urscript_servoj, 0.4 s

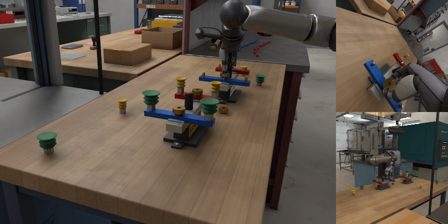R joints 147 100 39 116 49 108 -82, 369 -462 974, 0 3 -100, 5 -100 -3, 10, tips 11 24 104, 13 57 105, 5 37 58, -8 34 52. Torso joints 774. Base. Camera 288 457 1204, 25 -90 -37, -96 -28 2
servoj([2.5740, 1.7530, 0.6887, 2.0270, 0.8550, 1.8785, -1.4340])
rq_move(224)
set_thumb([0.011, 0.024, 0.104])
set_index([0.013, 0.057, 0.105])
set_middle([0.005, 0.037, 0.058])
set_ring([-0.008, 0.034, 0.052])
set_torso([0.774])
set_base([0.000, 0.000, 0.0000])

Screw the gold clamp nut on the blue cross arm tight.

servoj([2.4102, 1.2451, 0.5385, 1.5621, 1.5711, 1.9569, -0.4280])
rq_move(255)
set_thumb([0.017, 0.042, 0.098])
set_index([0.016, 0.035, 0.098])
set_middle([0.005, 0.037, 0.055])
set_ring([-0.008, 0.034, 0.049])
set_base([0.000, 0.000, 0.0004])
